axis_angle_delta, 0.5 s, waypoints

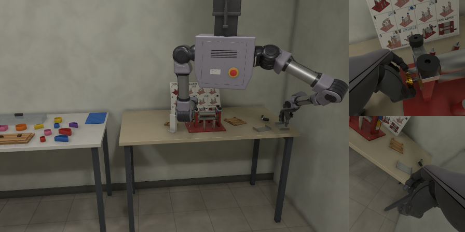R 321 -386 157, 0 0 -100, 94 34 0, 36, tips 15 21 125, 23 72 126, 5 72 125, -11 40 66, -27 38 59. L 492 247 71, 15 -35 -93, -87 -49 4, 21, tips 15 -22 124, 23 -70 125, 5 -45 63, -12 -43 56, -28 -40 51. Base. Camera -1502 -75 822, 92 21 -34, 22 -98 0

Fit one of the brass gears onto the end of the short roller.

right position: 0.0 0.0 0.0; gripper: 3.6; thumb: 0.0 0.0 0.0; index: 0.0 0.0 0.0; middle: 0.0 0.0 0.0; ring: 0.0 0.0 0.0; little: 0.0 0.0 0.0
left position: 0.2 -0.3 0.1; gripper: 0.5; thumb: 0.3 -1.7 -0.3; index: -0.1 1.6 -0.4; middle: 0.0 0.0 0.0; ring: 0.0 0.0 0.0; little: 0.0 0.0 0.0
base: 0.0 0.0 0.0
